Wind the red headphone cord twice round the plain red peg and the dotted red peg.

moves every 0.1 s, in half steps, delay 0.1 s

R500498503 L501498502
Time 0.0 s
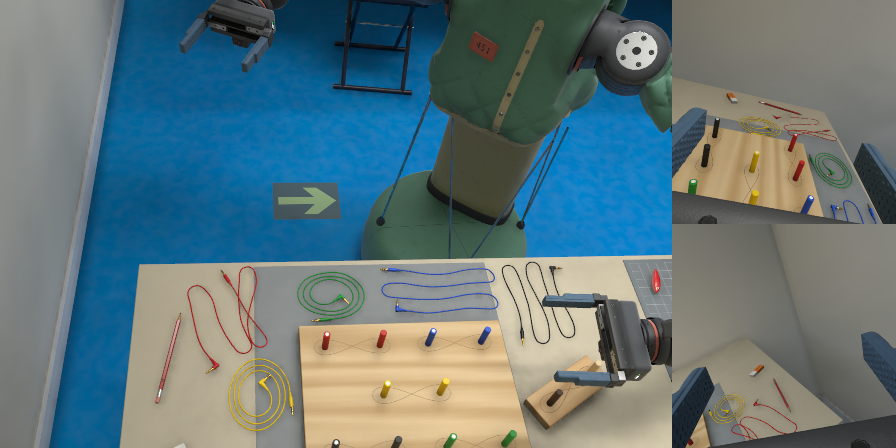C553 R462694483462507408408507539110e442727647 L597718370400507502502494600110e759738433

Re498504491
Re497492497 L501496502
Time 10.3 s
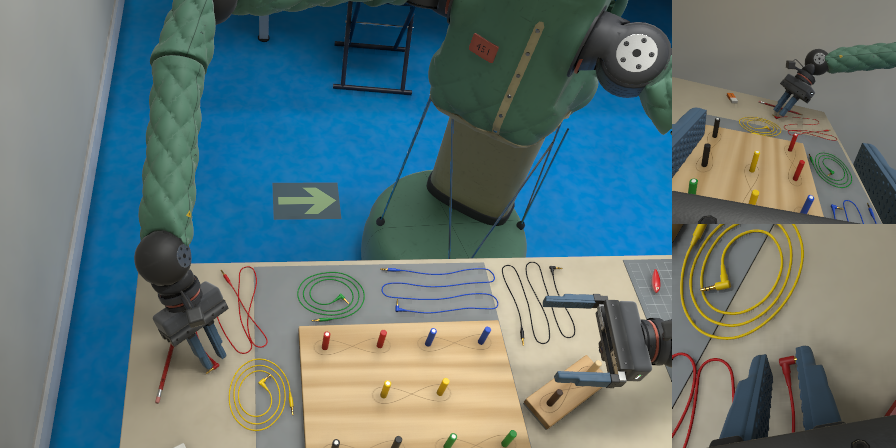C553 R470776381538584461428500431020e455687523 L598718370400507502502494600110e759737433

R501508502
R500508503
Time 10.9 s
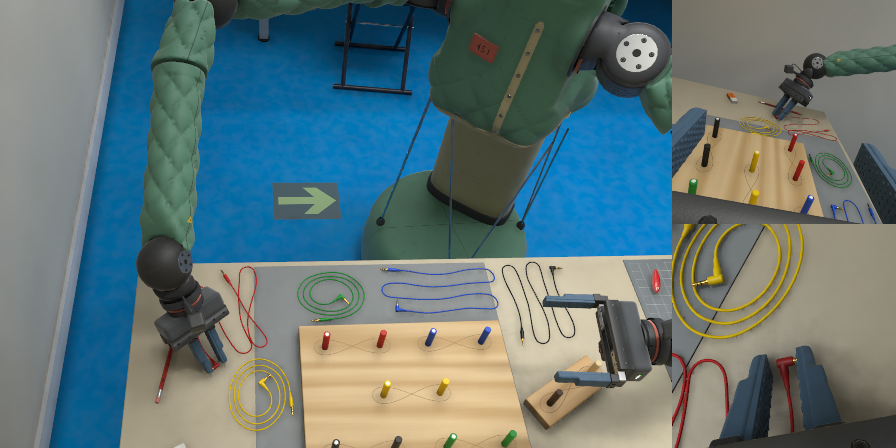C553 R471780381538584461428500431019e455689522 L598718370400507502502494600110e759737433

R500496503
hold
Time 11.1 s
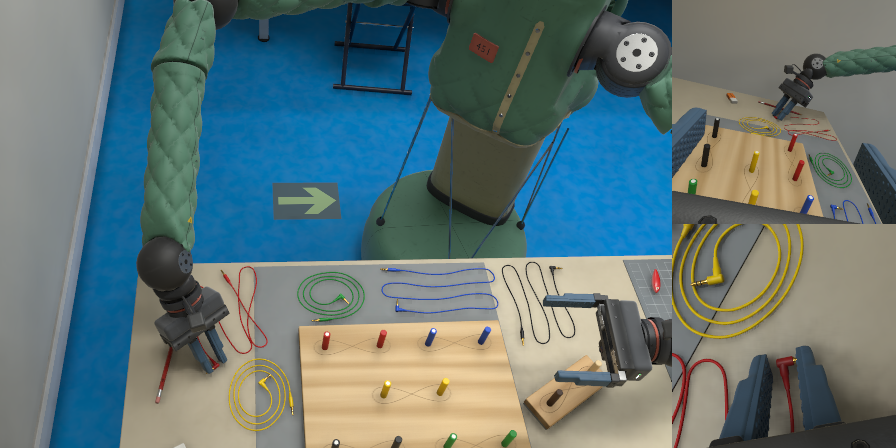C553 R471780381538584461428500431020e455689522 L598718370400507502502494600110e759737433

hold
hold
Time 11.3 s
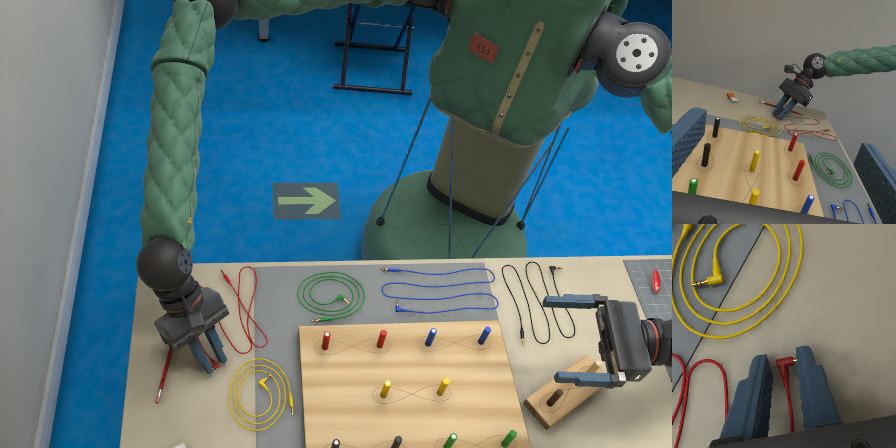C553 R471780381538584461428500431019e455689522 L598719370400507502502494600110e759738433

hold
hold
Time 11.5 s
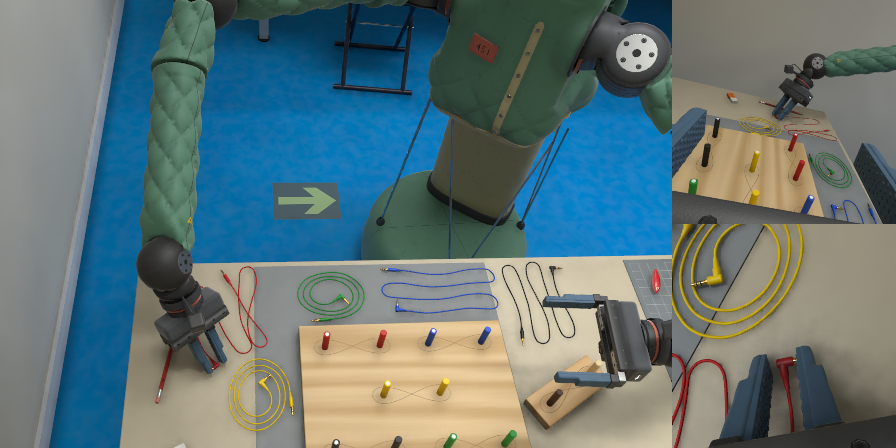C553 R471780381538584461428500431020e455689522 L598718370400507502502494600110e759737433

hold
R500496503498500501481
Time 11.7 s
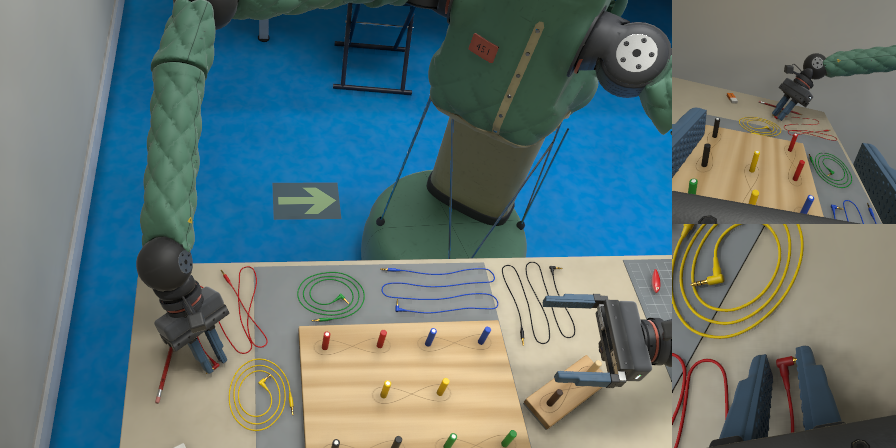C553 R471780381538584461428500431020e455689522 L598718370400507502502494600110e759737433

hold
hold
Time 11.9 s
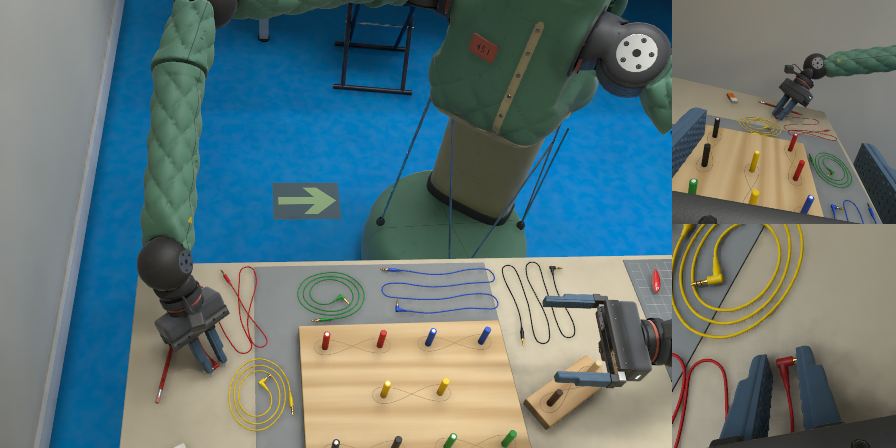C553 R471780381537584461428500431012e455689522 L598718370400507502502494600110e759737433

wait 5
R501496502
hold
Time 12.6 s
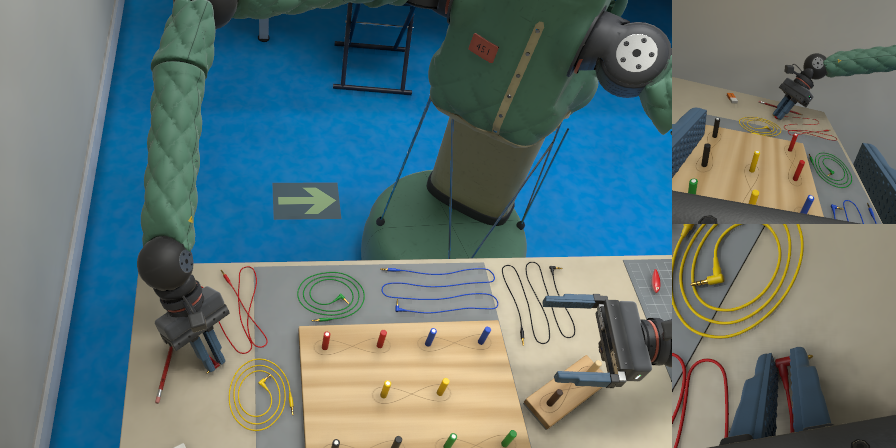C553 R471780381537584460428500431012e455689522 L598718370400507502502494600110e759737433

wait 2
R498496501500500500510
R500496503500500500506
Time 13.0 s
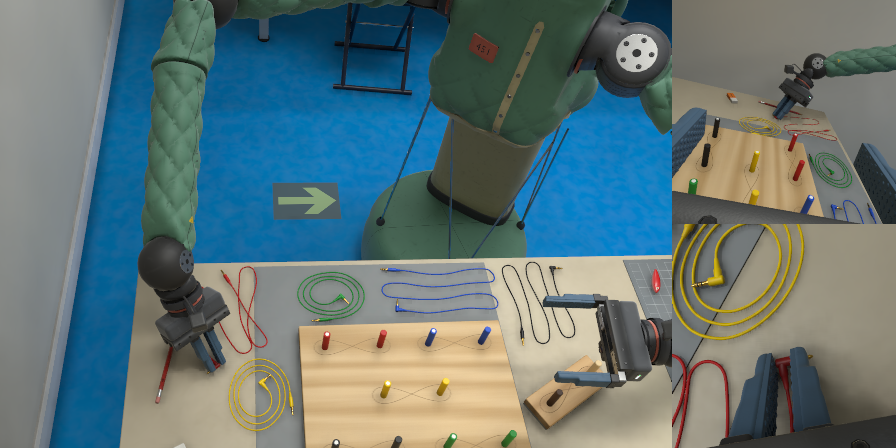C553 R471780381537584461428500431012e455689522 L598718370400507502502494600110e759737433

hold
hold
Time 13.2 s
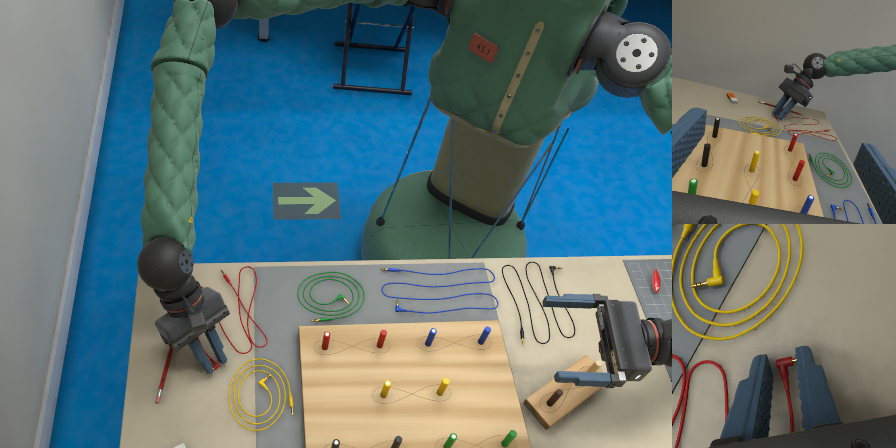C553 R471780381537584461428500431022e455689522 L598718370400507502502494600110e759737433

hold
hold
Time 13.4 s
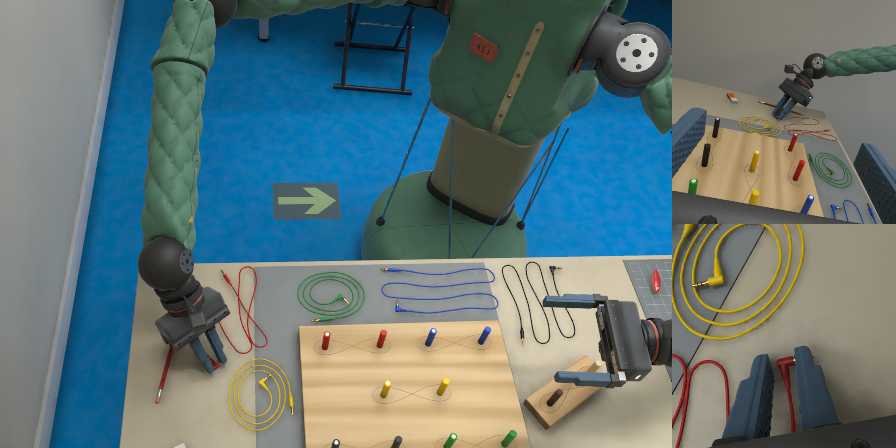C553 R471780381537584461428500431018e455689522 L598718370400507502502494600110e759737433

R500496503495500494500
R498496504487500485500
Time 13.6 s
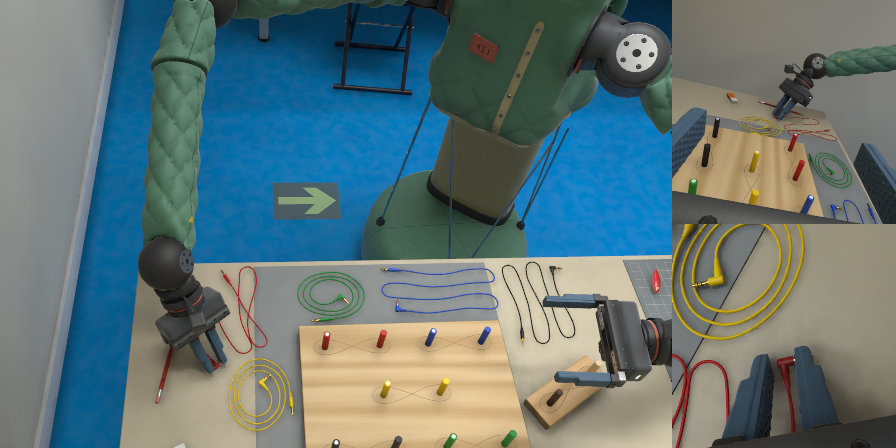C553 R471780381537584460428500431018e455689522 L598718370400507502502494600110e759737433

R494498505484502482500
R494498505487502488500
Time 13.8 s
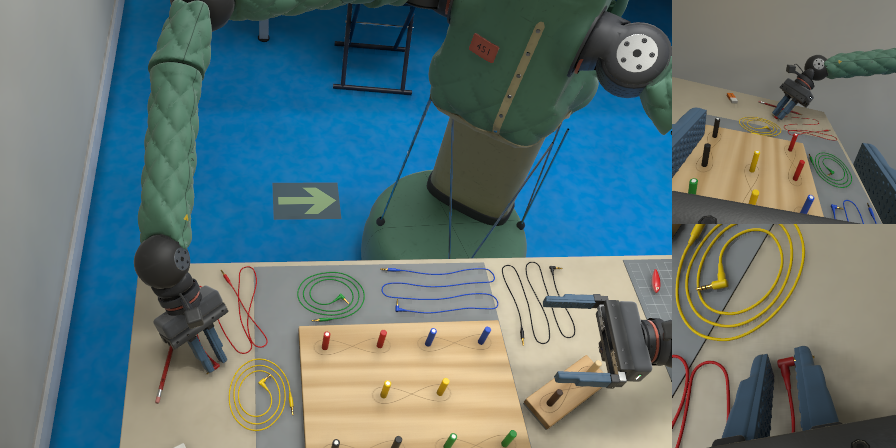C553 R471779381542579456428500431018e453692525 L598718370400507502502494600110e759737433

R500494503492500494500 L500496503
hold
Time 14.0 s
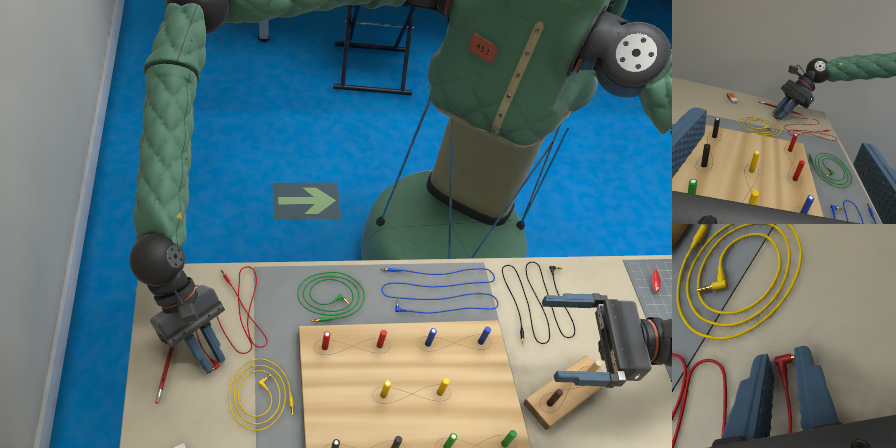C553 R470780381545576453427500431018e450696528 L598718370400507502501494600110e759737433

hold
hold
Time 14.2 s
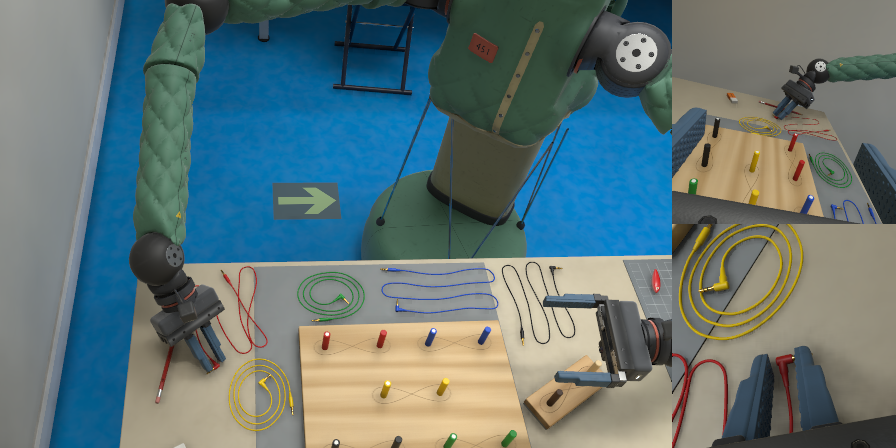C553 R470779381545575452427500431018e450697528 L598718370400507502502494600110e759737433

R498498504499500498483
hold
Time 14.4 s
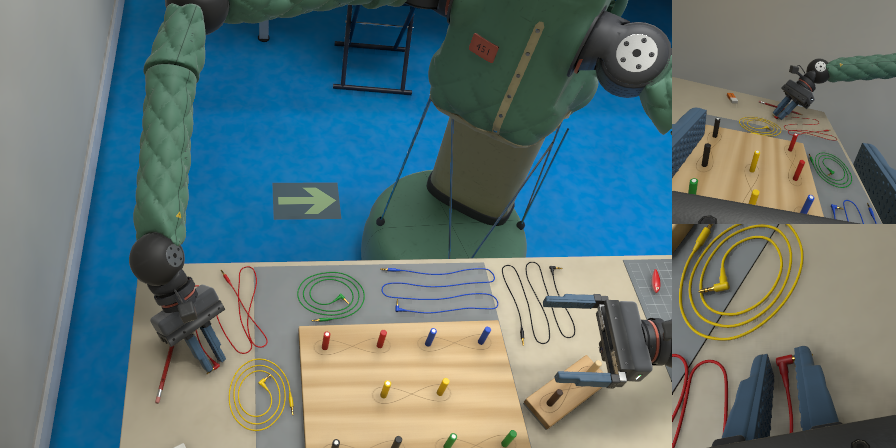C553 R470779381546575452427500431018e450697528 L598718370400507502502494600110e759738433

hold
hold
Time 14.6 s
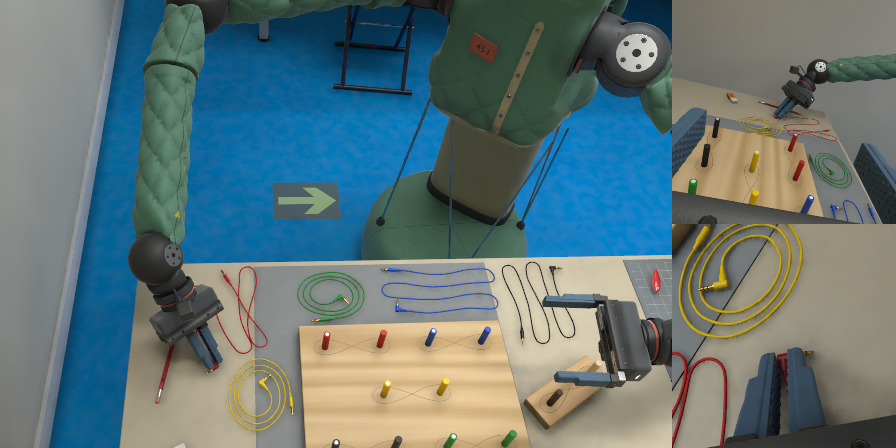C553 R470779381546575452427500431006e450697529 L597718370400507502502494600110e759738433

hold
hold
hold
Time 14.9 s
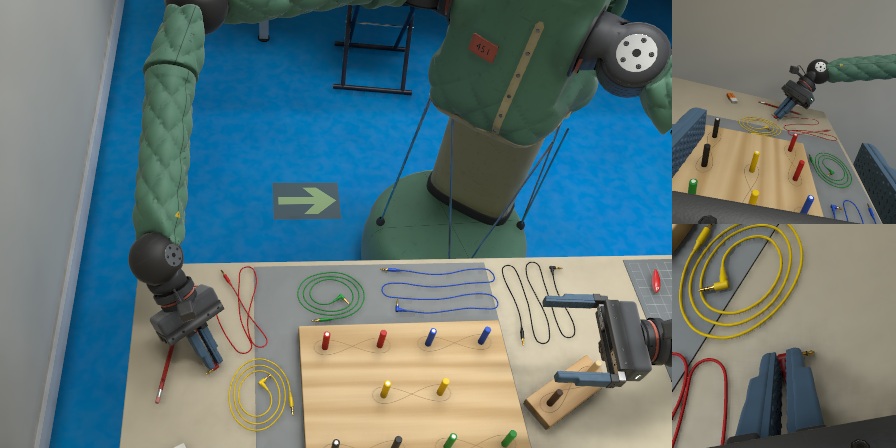C553 R470779381546575452427500431006e450697529 L598718370400507502502494600110e759738433

hold
R504478502
R506460500500502500500
R506446500500510500500
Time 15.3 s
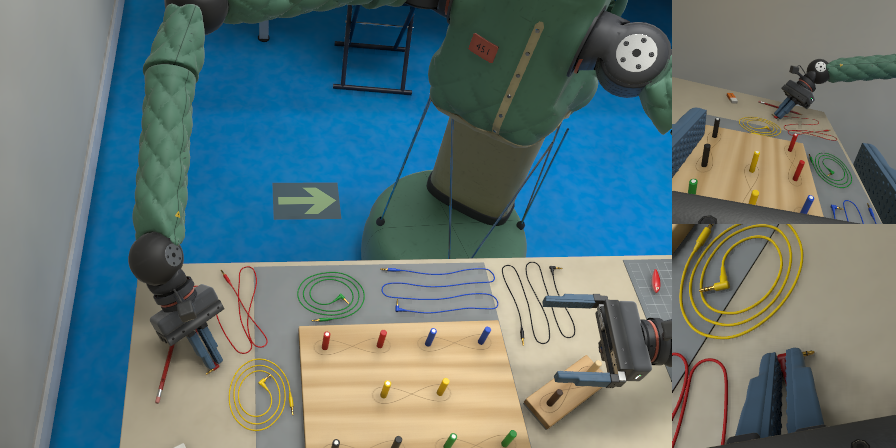C553 R470779381546575452427500431006e450697529 L598718370400507502502494600110e759738433

R506444500500520500500e510456496
R508440501498528501500e513440497
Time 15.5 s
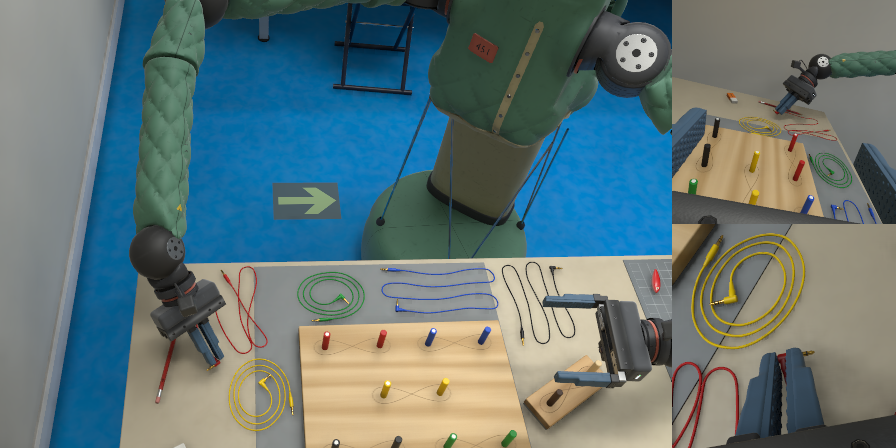C553 R471774381545575451425501433006e450693530 L598718370400507502502494600110e759737433

R511440498498532501500e519432497
R516444497500534500500e526428490
